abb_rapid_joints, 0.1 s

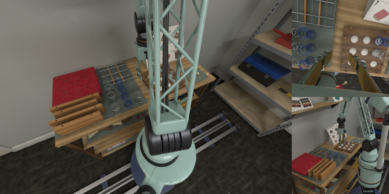R joints 49 18 140 -4 21 -13, 333 -356 140, -1 -2 -100, -53 -85 3, 72. Torso joints 108. Base. Head -58 54. Camera 19 148 687, 31 -50 -81, -85 -53 0
MoveAbsJ [48.5,18.4,139.9,-4.2,21.3,-12.5], vmax, fine, tool0;
g_MoveTo 72.3;
Set_torso [107.6];
Set_base [0.0,0.0,0.0];
Set_head [-58.0,54.1];

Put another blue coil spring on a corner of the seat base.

MoveAbsJ [43.0,17.7,141.4,0.2,20.9,-11.2], vmax, fine, tool0;
Set_base [0.1,0.1,0.0];
